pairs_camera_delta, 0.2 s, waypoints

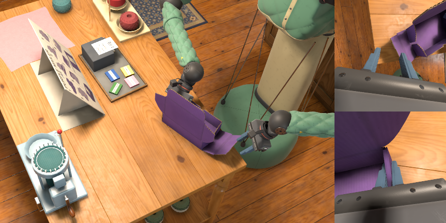R 1 7 1975, -53 83 18, -76 -56 34, 9. L 289 133 1776, -55 45 70, -17 -88 44, 45. Base. Camera 1641, 6 -58 -81

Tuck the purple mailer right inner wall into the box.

R: position x=+0 y=+3 z=+3 rotation rx=-0.8 ry=-0.6 rz=+0.7 grip=-3 | L: position x=+9 y=+26 z=+8 rotation rx=+7.7 ry=-14.6 rz=-7.5 grip=+2 | base forward=+0 left=+0 turn_left=+0.0
